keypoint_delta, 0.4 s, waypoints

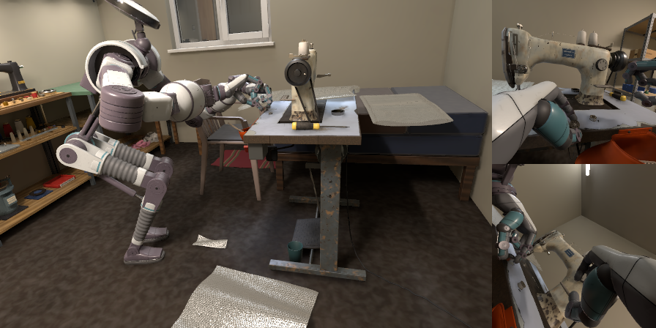R 46 264 1379, 86 51 2, 44 -76 47, 13, tips 24 35 134, 26 82 135, 9 55 93. L 64 352 1555, 13 68 -72, -92 35 16, 7, tips 22 -39 153, 24 -77 155, 9 -56 79. Base. Camera 1132, -3 39 92, 100 8 0

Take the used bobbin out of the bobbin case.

R500500500502497502498503498t500501500i500499500m500500500 L489504504522491495507492498t502485496i502514496m500500500 B500500500
